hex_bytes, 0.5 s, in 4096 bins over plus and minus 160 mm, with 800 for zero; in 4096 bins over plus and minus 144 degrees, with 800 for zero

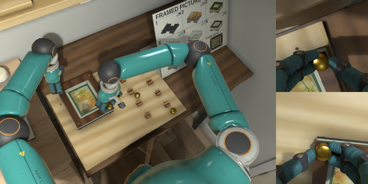R -27 859 410, 0 100 0, -74 0 -67, 17, tips 0 -17 145, 12 17 147, -12 16 145. L -237 859 481, -1 100 0, -19 0 98, 15, tips 0 17 145, 12 -13 146, -12 -17 146. Base. Camera 1728, 9 87 48, 100 -10 0

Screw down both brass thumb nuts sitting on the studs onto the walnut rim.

81E804803803802B85FC880080080080080080080080D80D7E28068067FD800B88FFB800800800800800800800800800800800800
